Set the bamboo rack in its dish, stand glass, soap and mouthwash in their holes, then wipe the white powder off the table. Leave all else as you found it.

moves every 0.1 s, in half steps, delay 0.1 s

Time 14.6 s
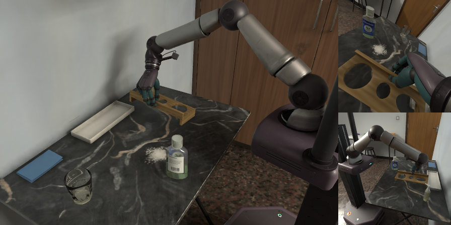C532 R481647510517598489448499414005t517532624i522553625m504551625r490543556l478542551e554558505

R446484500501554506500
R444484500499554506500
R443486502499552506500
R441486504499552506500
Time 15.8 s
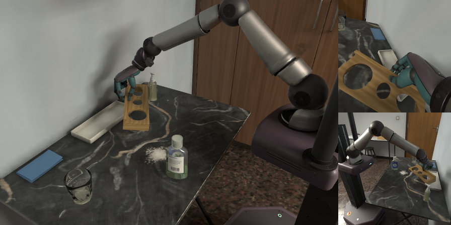C532 R451643512494598484402491483005t516532624i522553625m504551625r490543556l478542551e551553497

R424498516501552512500
R424500518501552512500
R424502518501550512500
R426504517501548512500
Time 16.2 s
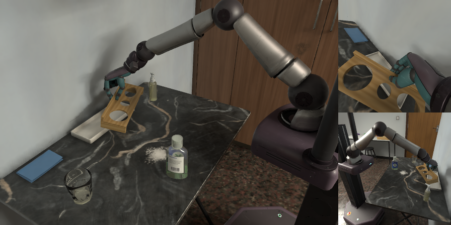C532 R438643515484598487402486511005t515532624i522553625m504552625r490543556l478542551e545555491

R430508515501546510500
R438510514501542510500
R446516513499536508500
R457520512501528508500
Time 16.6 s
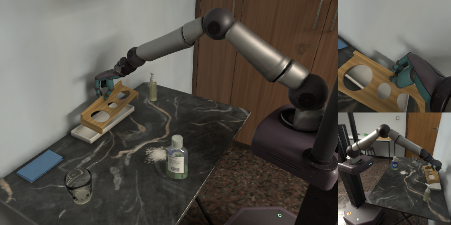C532 R426644518476597492408481535005t515532624i522553625m504552625r490543556l478542551e537560482

R469524509501522506500
R481520506502514504500
hold
hold
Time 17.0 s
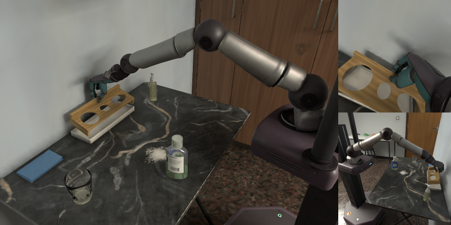C532 R420648519472596495415477547005t515532624i521553625m504552625r490543556l478542551e531567476

hold
hold
R502496504504492502500
R501498510506486505500
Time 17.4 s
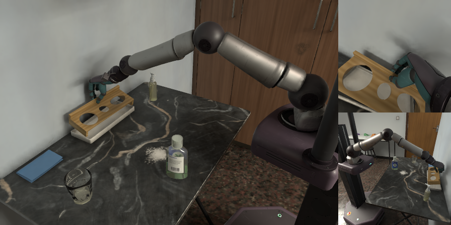C532 R419649520471596496415477548005t515532624i521553625m504552625r490543556l478542551e530568475

R501510512506486505500
R503522508504490502500
R500522496
R497514488
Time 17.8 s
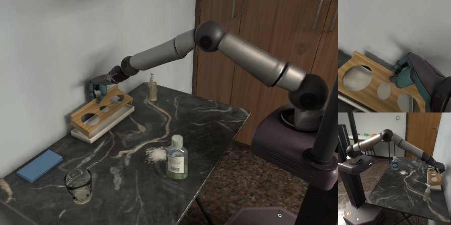C532 R419650521470595497413474542005t515532624i521553625m504552625r490543556l478542551e532569481

R499508490498500502500
R503508494494500503500
R508512501492500503500
R510514503490500503500
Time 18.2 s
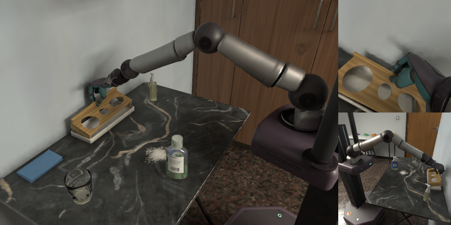C532 R418653520469595496413474541005t515532624i521553625m504552625r490543556l478542551e531570482

R508516503488500495500
R508516501487500487500
R502516500488500483500e473536469
R500516500491500485500e477536471
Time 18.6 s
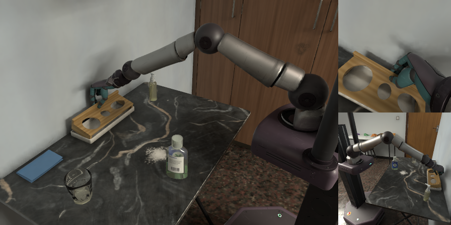C532 R419656521471595490413477543005t515532624i521553625m504552625r490543556l478542551e532572485

R500518502496500496500e487528491
R502518502502500504500
R502520502509500515500
R504520502512500519500
